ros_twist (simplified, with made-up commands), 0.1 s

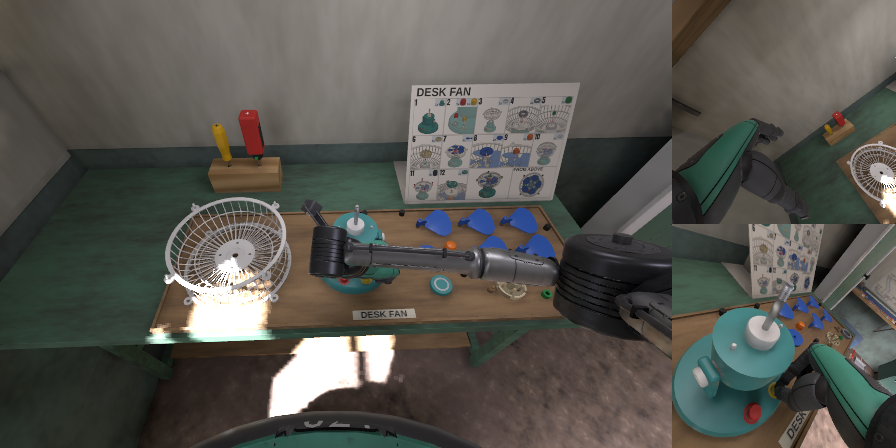R 406 -65 891, 10 5 -99, 46 -89 0, 0, tips 14 40 124, 17 50 125, 6 44 67, -10 41 60, -21 40 54. L 459 391 1487, 1 0 -100, -100 0 -1, 96, tips 15 12 123, 21 -106 124, 4 -106 125, -13 -107 122, -28 -104 102. Base. Head 0 49. Camera 87 0 1426, 64 0 -77, 0 -100 0

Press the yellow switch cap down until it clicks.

right_twist: {linear: {x: 0.007, y: -0.033, z: 0.065}, angular: {x: -0.05, y: 0.04, z: 0.44}}
right_gripper: {position: 0.000}
right_thumb: {thumb_x: -0.004, thumb_y: -0.024, thumb_z: 0.009}
right_index: {index_x: -0.008, index_y: 0.031, index_z: 0.011}
right_middle: {middle_x: 0.000, middle_y: 0.001, middle_z: 0.018}
right_ring: {ring_x: 0.001, ring_y: -0.001, ring_z: 0.011}
right_little: {little_x: -0.002, little_y: 0.000, little_z: 0.011}
left_twist: {linear: {x: 0.000, y: 0.000, z: 0.000}, angular: {x: 0.00, y: 0.00, z: 0.00}}
left_gripper: {position: 0.096}
left_thumb: {thumb_x: 0.000, thumb_y: 0.000, thumb_z: 0.000}
left_index: {index_x: 0.000, index_y: 0.000, index_z: 0.000}
left_middle: {middle_x: 0.000, middle_y: 0.000, middle_z: 0.000}
left_ring: {ring_x: 0.000, ring_y: 0.000, ring_z: 0.000}
left_little: {little_x: 0.000, little_y: 0.000, little_z: 0.000}
cmd_vel: {linear: {x: 0.000, y: 0.000}, angular: {z: 0.00}}
head: {pan: 0.00, tilt: 0.00}
